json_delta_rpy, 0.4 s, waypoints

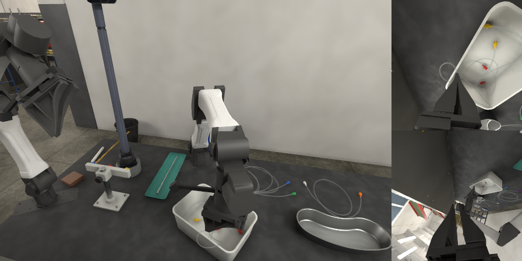R 281 -144 373, 65 39 -66, -76 38 -52, 11. L 457 159 109, 13 -7 -99, -67 73 -14, 0. Camera 777 -7 602, -81 33 -49, 38 92 0

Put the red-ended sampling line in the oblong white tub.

{"right": {"position": {"x": 0.2, "y": 0.1, "z": -0.4}, "rotation": {"roll": -0.1, "pitch": 0.2, "yaw": -0.1}}, "left": {"position": {"x": -76.8, "y": 15.9, "z": -31.1}, "rotation": {"roll": 2.0, "pitch": 8.1, "yaw": -7.6}}}
